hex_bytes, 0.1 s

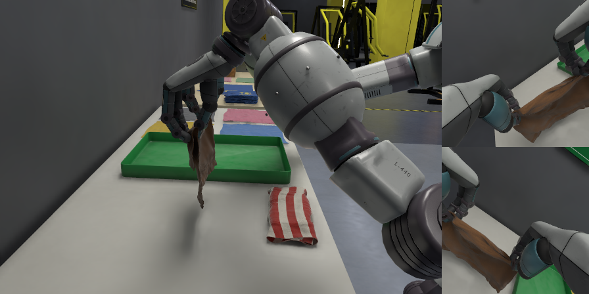R -40 217 936, -1 100 0, -100 -1 1, 0, tips 21 53 151, 30 66 153, 6 66 153. L -56 216 737, -1 100 0, 99 1 -11, 0, tips 21 -49 152, 30 -67 154, 6 -64 153. Base. Camera 465, 1 32 95, 100 -2 0

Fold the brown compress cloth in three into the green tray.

800800800800800800FFF800800800800800800800800800800800800800800800FFF80080080080080080080080080081A7407FF
